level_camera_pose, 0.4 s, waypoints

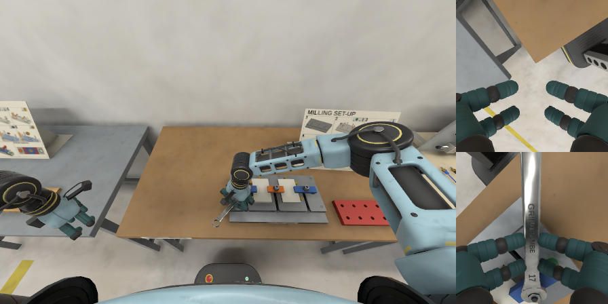R 33 601 243, -6 99 -10, -77 2 64, 10, tips 19 -13 108, 19 13 108, -19 14 108, -19 -14 108. L -448 507 143, -1 100 0, 82 1 -58, 29, tips 19 23 109, 19 -23 109, -19 -23 109, -19 23 109. Base. Head 0 50. Camera 668, 0 76 65, 100 0 0
R508650311494599490423502564010t500500500i500500500m500500500r500500500 L388627286499600500582501442029t500500500i500500500m500500500r500500500 B500500500 E500500

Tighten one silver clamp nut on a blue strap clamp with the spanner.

R501650322489599496479501598000t500512491i500481482m500481480r500519483 L388627286499600500582501442030t500501500i500499500r500500499
